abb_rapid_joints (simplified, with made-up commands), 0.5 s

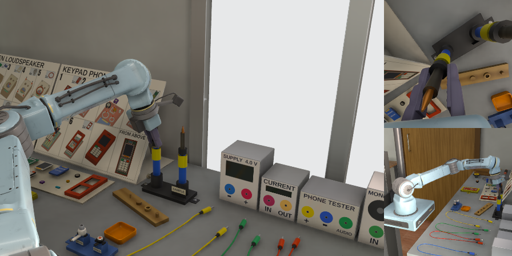R joints -61 82 -102 82 53 100 148, 655 224 150, 32 -13 -94, -36 -93 0, 22. Torso joints 499. Camera -170 -381 568, 80 48 -35, 52 -85 2
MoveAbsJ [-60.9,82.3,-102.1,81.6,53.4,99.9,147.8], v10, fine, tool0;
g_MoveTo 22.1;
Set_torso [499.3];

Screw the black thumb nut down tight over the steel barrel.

MoveAbsJ [-59.1,86.8,-108.6,76.4,47.4,109.2,168.5], v60, fine, tool0;
g_MoveTo 12.6;
